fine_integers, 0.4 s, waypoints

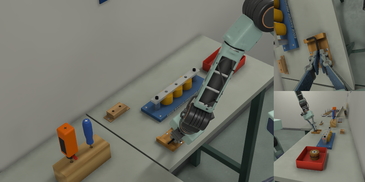R 247 422 32, 54 -7 -84, -82 -30 -50, 5. Base. Camera -704 1002 1199, 69 -32 -65, -45 -89 -4
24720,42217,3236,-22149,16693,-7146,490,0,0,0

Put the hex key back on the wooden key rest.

24714,42241,3158,-22149,16696,-7137,2006,-6,11,0
